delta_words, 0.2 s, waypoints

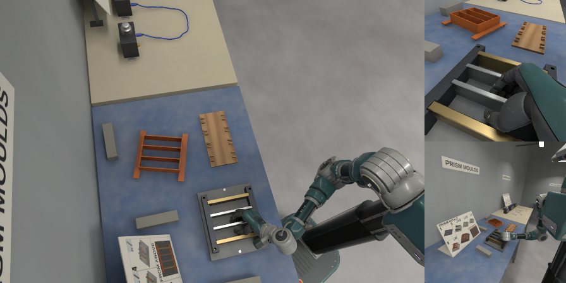R 190 1249 221, -53 84 -10, -29 -7 95, 23, tips 15 28 124, 21 65 125, 4 68 125, -12 67 121, -28 68 109. Base. Camera 1294, 7 91 42, 100 -8 0

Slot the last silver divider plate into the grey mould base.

R left 2 up 26 away 7 tipaway 0 open 1t500500500m500502501r499507501l500500500 B500500499
